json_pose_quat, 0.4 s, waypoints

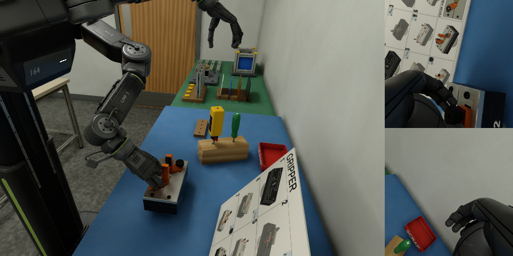R 624 138 441, 1 -1 -100, 96 29 1, 58, tips 12 4 105, 18 74 106, 3 75 106, -11 75 102, -23 77 91. L 471 -149 110, 23 39 -89, -86 51 0, 24, tips 13 -21 105, 20 -58 105, 6 -58 105, -8 -34 55, -18 -33 50. Base. Camera 646 -591 570, -13 85 -51, 99 16 3
{"right": {"position": [0.624, 0.138, 0.441], "rotation": [0.008, 0.596, 0.803, 0.002], "gripper": 0.058, "thumb": [0.012, 0.004, 0.105], "index": [0.018, 0.074, 0.106], "middle": [0.003, 0.075, 0.106], "ring": [-0.011, 0.075, 0.102], "little": [-0.023, 0.077, 0.091]}, "left": {"position": [0.471, -0.149, 0.110], "rotation": [0.203, -0.482, 0.845, 0.116], "gripper": 0.024, "thumb": [0.013, -0.021, 0.105], "index": [0.020, -0.058, 0.105], "middle": [0.006, -0.058, 0.105], "ring": [-0.008, -0.034, 0.055], "little": [-0.018, -0.033, 0.050]}, "base": [0.000, 0.000, 0.000]}

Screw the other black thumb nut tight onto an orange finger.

{"right": {"position": [0.623, 0.142, 0.441], "rotation": [0.009, 0.596, 0.803, 0.001], "gripper": 0.059, "index": [0.018, 0.075, 0.106], "little": [-0.023, 0.076, 0.091]}, "left": {"position": [0.470, -0.144, 0.110], "rotation": [0.233, -0.043, 0.972, 0.012], "gripper": 0.006, "thumb": [0.014, -0.037, 0.101], "index": [0.019, -0.051, 0.104], "middle": [0.005, -0.052, 0.103], "ring": [-0.008, -0.034, 0.052], "little": [-0.017, -0.033, 0.048]}}
